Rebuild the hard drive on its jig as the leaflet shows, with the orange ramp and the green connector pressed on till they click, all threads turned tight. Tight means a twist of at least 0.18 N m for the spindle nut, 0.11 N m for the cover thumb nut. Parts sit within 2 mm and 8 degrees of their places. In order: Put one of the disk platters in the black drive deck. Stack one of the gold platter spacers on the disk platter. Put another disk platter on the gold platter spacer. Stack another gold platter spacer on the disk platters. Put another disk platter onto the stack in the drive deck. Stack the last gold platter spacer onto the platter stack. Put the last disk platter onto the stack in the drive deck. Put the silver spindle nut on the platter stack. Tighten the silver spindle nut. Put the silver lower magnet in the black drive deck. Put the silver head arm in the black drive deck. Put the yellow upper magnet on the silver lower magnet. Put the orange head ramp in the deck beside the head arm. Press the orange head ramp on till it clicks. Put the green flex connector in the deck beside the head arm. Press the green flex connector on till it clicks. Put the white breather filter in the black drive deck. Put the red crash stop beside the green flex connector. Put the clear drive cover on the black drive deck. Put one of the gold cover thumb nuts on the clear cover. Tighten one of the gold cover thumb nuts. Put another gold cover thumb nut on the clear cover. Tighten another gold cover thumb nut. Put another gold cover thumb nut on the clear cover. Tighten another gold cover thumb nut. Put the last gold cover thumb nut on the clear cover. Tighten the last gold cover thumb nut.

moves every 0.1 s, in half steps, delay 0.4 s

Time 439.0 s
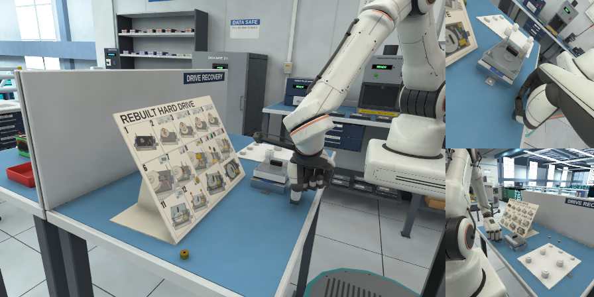C518 R556596424502600503547496588000t524549654i526581656m509561601r486557590l470556581e606460431

R497452498504474500500t501506497i501494497m500500496r500501496l500501497
R493446500504460500500t501506498i501495498m500501496r500501497l500501497
R489446507504448500500t501507497i501494497l500501497
R479452518504440500500t501508497i501493497m500502498r499502498
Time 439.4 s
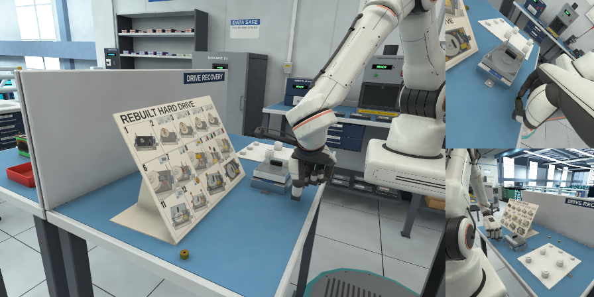C518 R556592424501600504544496590000t524549654i526581657m509561596r486557585l470558577e609458432

R469462528503436502500t501509496i502491496m500502498
R462472538502432501500t501510495i502490495r499502499
R459480543500430500500t501511495i502489494r500502499
R457486546500432500500
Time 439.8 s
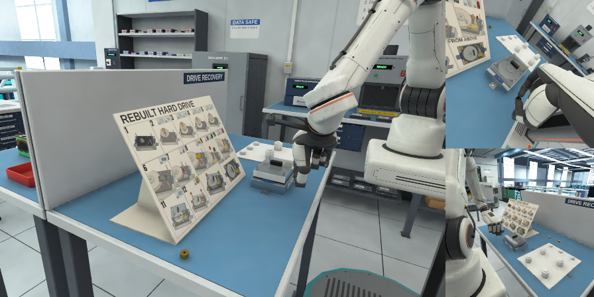C518 R554581425500600506516494598001t524549655i526581657m509562591r486558581l469559573e617451435

R455490550499432502500
R457494551499434502500
R458498552500434500500
R462502547500440500500
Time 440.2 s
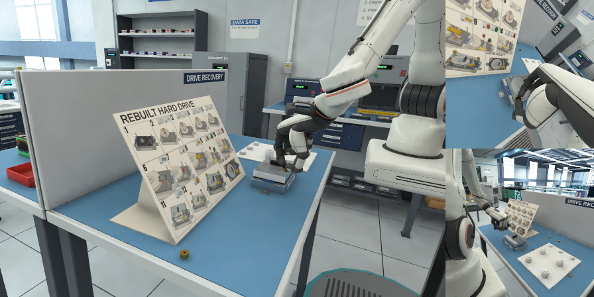C518 R545575433498600505460494591002t524549655i526581657m509564589r486561580l469559572e629442446

R466506543499448502500
R474510534499462502500
R484516523499476502500
R493516512501488503500
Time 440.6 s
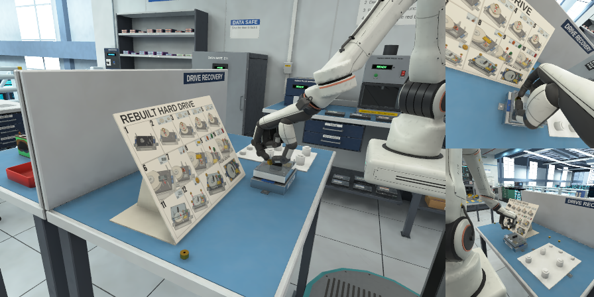C518 R536574442498600503424496565002t524549655i526581657m509564589r486561579l469559572e634439454

R499506506501496503500
hold
Rt502510495i502491495
Rt501506497i501494497
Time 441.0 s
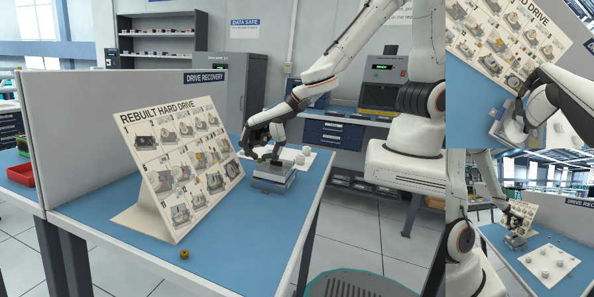C518 R530577449498600502408498539002t524549655i526581657m509564589r486561579l469559572e633438458

R502500501t501505498i501495498
hold
hold
hold
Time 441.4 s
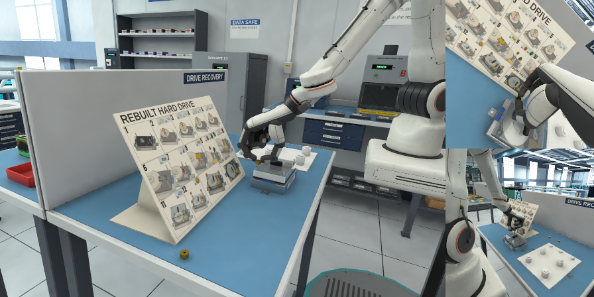C518 R529578449497600502407497537002t524549655i526581657m509564589r486561579l469559572e632439459

R501500503494500506500
R501502503490500508500
R502502504494500506500t501506497i501495497
R502500501498500503500t501505498
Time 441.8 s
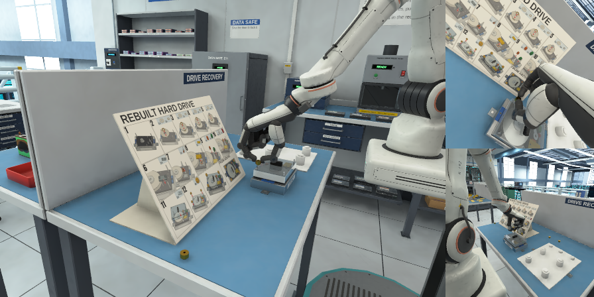C518 R529578449497600502407497537002t524549655i526581657m509564589r486561579l469559572e632439458

R502502501
R502506501
R502506501
R502506501
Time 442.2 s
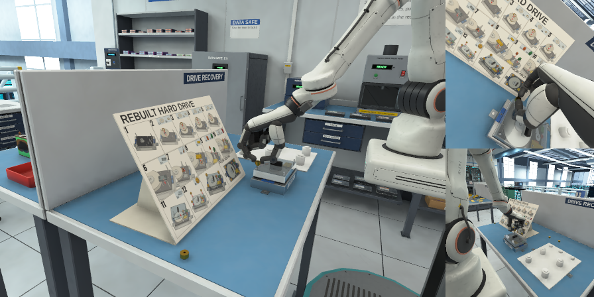C518 R529578449493600498407495537002t524549655i526581657m509564589r486561579l469559572e633438459

R502506501
R501506503
R502504501
Rt501506497
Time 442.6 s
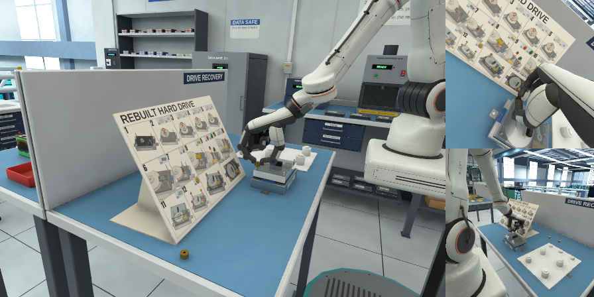C518 R529580449493600497407494537002t525549655i526580657m509564589r486561579l469559572e631439459

Rt501507497i501494497
Rt501508496i501493496
Rt501509496i502492496
Rt501511496i502491495
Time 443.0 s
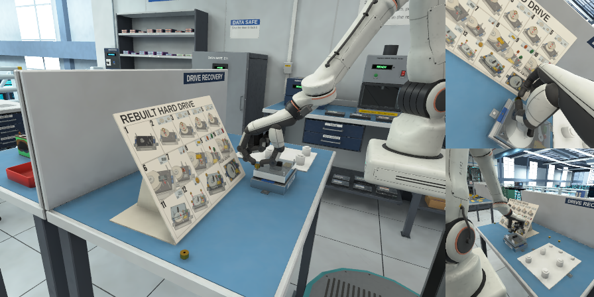C518 R529581449493600497407494537002t525549654i526581657m509564589r486561579l469559572e630439459

R502500501t501512495i502489494
hold
R502500501500504500500
R502500501500532500500
R502500501500560500500
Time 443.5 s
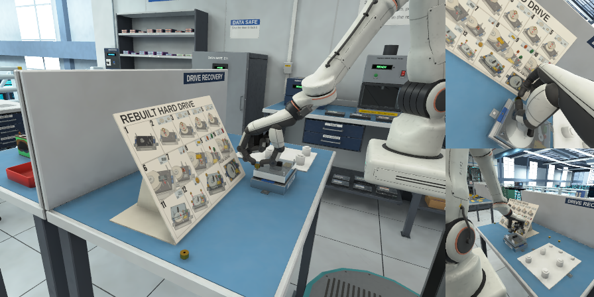C518 R529581449493600497407494537002t524549654i526581657m509564589r486561579l469559572e630439459

R502500501500574500500
R503500502500588500500
R504500500499600497500
R504502498499602497500
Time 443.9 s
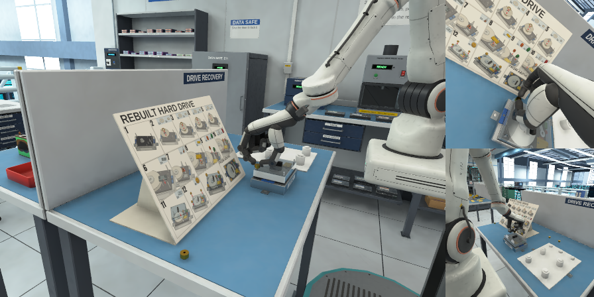C518 R529581449492600498415494552002t524549654i526581657m509564589r486561579l469559572e630440457

R504502498499604497500
R502502497499604497500
R502502497499604497500
R501502498498602499500
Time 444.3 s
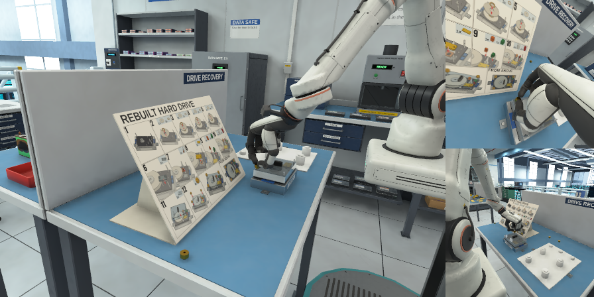C518 R529581449492600503467494594002t523549655i526580657m509564589r486561579l469559572e620445449

R499502497498606499500
R499502497498604499500
R498502499498602499500
R498502499497602501500
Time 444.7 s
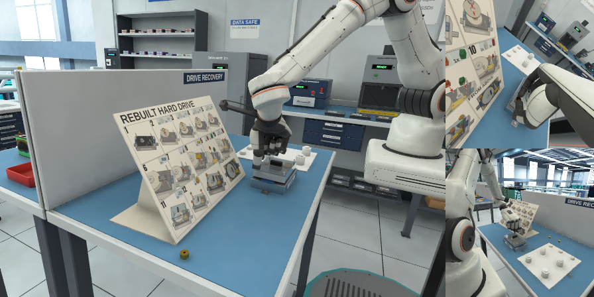C518 R530581449497600508543494590002t523549655i526580657m509564589r486561579l469559572e603458443

R498502499497606501500
R497502501496604500500
R497500501496592500500
R499500502497552501500
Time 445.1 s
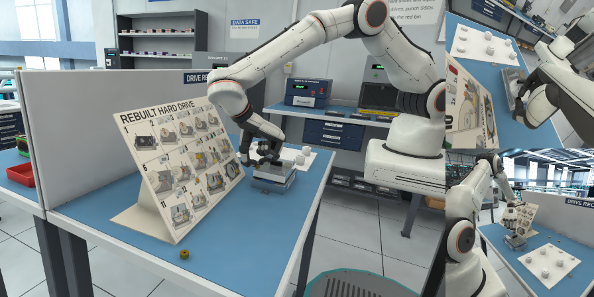C518 R530581448504600508594494533002t523549655i526581656m509564589r486561579l469559572e589471447

hold
hold
Rt503510495i502491495
Rt501505498i501496498
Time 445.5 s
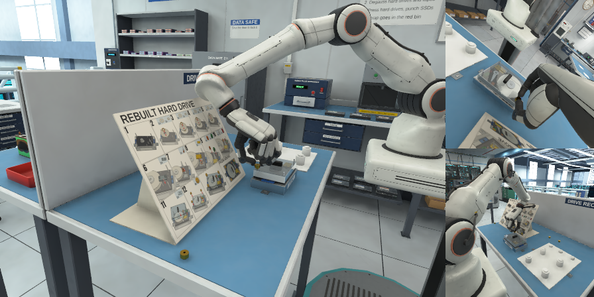C518 R529581447509600504593493463002t524549655i526581656m509564589r486561579l469559572e584475460

Rt499500500i500501500
Rt499499500
Rt499497500i499502500
Rt500496500i499503500
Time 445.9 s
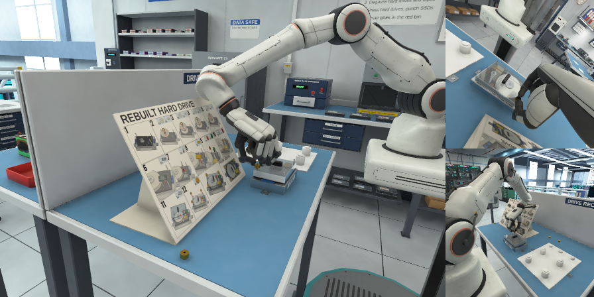C518 R529581447508600503593494463002t524549654i526581656m509564589r486561579l469559572e585475460

Rt500496500i499504500
Rt501498500i500504500m500499505r500498503l501498503
Rt501500500i500503500m500499508r500499505l500498505
Rm500499508r500496506l501497508
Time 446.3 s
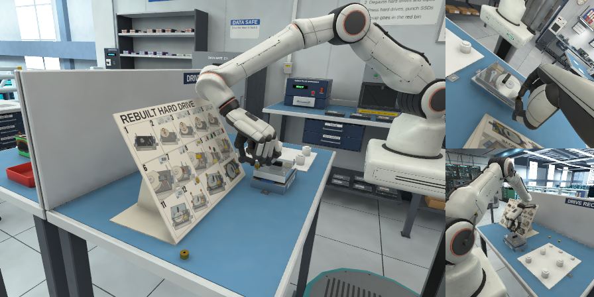C518 R529581447508600503593494463004t523548654i526582656m509564589r486561579l469559572e585475460

Rm500500509r500498508
R503498499500498500500m500499508r500500505l500500504
R504498500500494500500m500498505r500501505l500500502
R503498502499484502500m500500503r500500503l500500502
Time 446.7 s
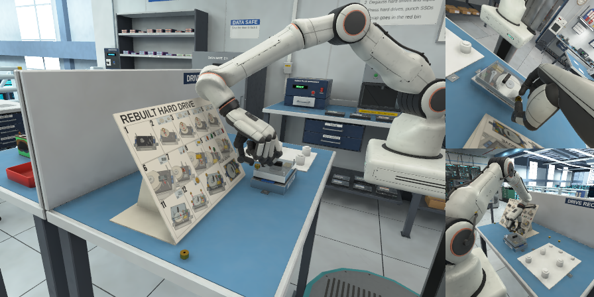C518 R529581447508600503593494463008t524545654i525587656m509563595r486560583l469557576e585475460

R503500502499470502500r500500503l501499503
R504500500499442502500r500499502l501500502
R504502500499408502500m499500501r500499502l501500502
R504500500499390502500
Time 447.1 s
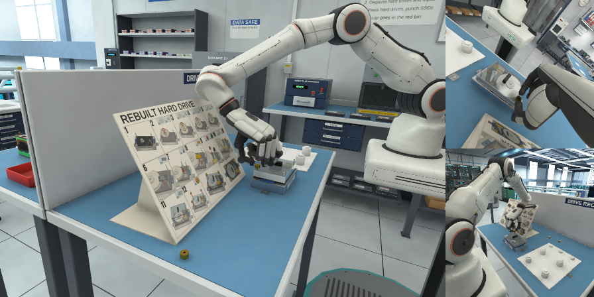C518 R529581448508600503595494469007t524546654i525588657m509561604r486558591l469556582e585475459

R506500501497386501500m500500501
R505500503497384501500
R505500503500386500500
R503498502500386500500
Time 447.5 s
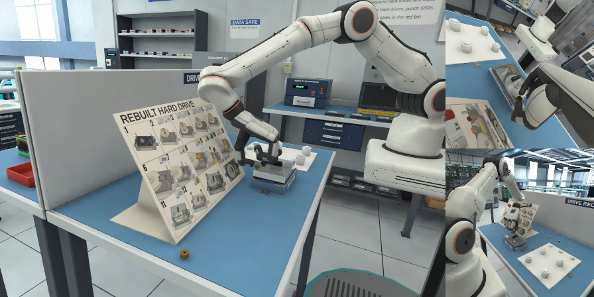C518 R529582448504600503598495518008t524546654i525588657m509562605r486557594l470556584e586474453

R503498502502386501500
R503496502502386501500
R503496502502388501500
R503496502502388501500
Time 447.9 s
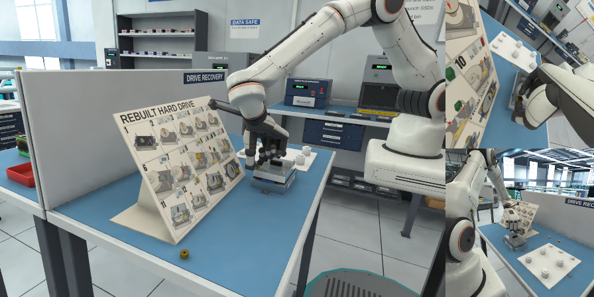C518 R529583448502600502551497586008t524546654i525588657m509562606r486557594l470556585e596464445

R503498502501392503500
R503498502500398504500
R503498502500402504500
R503498502499416502500
